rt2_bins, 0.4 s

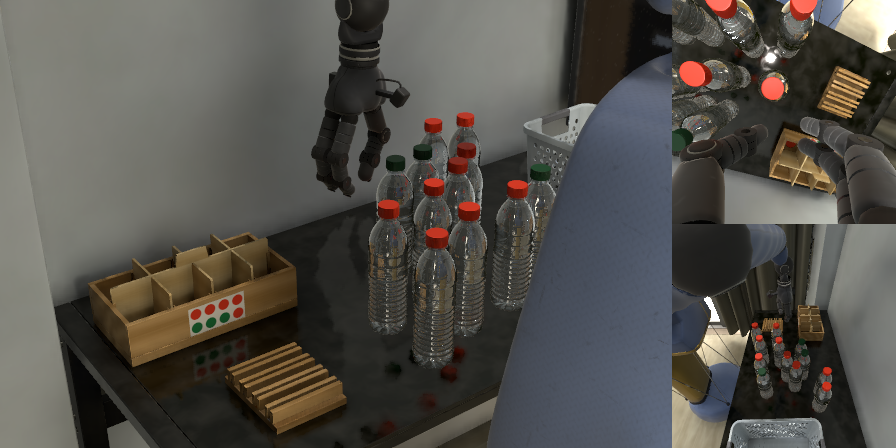R 637 -92 1016, 1 7 -100, -16 99 6, 40, tips 0 -33 176, 15 31 178, -15 30 178. Camera -353 852 1643, 65 -60 -46, -68 -73 -2

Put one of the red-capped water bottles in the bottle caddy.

0 92 110 123 128 129 77 187 128 128 128 128 128 128 128 128 128
